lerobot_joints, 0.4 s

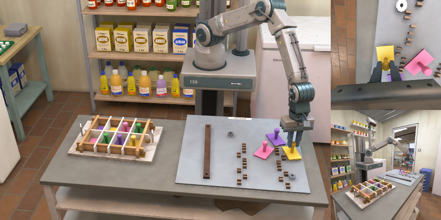R joints -46 55 -18 81 20 47 7, 556 347 63, 0 0 -100, 25 -97 0, 18. Torso joints 422. Base. Camera 1835 69 1009, -83 -14 -54, -14 99 -3
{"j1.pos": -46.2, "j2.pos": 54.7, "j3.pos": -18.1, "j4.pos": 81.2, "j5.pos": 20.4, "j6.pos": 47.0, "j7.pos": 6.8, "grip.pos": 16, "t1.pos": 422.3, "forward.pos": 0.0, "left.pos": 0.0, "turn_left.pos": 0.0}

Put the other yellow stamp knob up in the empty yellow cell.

{"j1.pos": -45.7, "j2.pos": 48.0, "j3.pos": -19.2, "j4.pos": 84.5, "j5.pos": 18.7, "j6.pos": 50.3, "j7.pos": 6.0, "grip.pos": 0, "t1.pos": 422.3, "forward.pos": 0.0, "left.pos": 0.0, "turn_left.pos": 0.0}
